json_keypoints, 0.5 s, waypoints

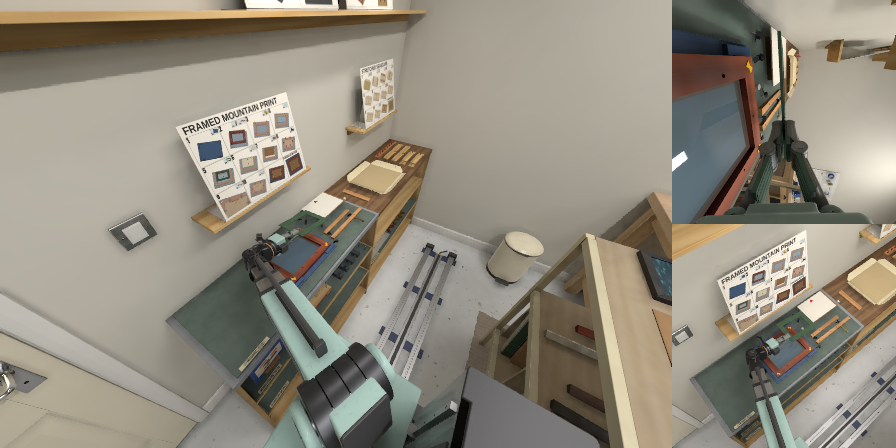R 563 -421 112, 0 -98 -20, 4 -20 98, 2. Base. Head -56 42. Camera 1 100 841, 41 -62 -67, -83 -55 0
{"arm": {"points": [563.8, -303.4, 136.3, 563.0, -418.8, 101.5, 563.9, -423.2, 123.0]}, "base": [0.0, 0.0, 0.000], "head": [-0.985, 0.734]}

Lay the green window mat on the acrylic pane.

{"arm": {"points": [525.6, -155.9, 132.6, 522.9, -271.5, 98.9, 524.6, -275.5, 118.4]}, "base": [0.0, 0.1, 0.000]}
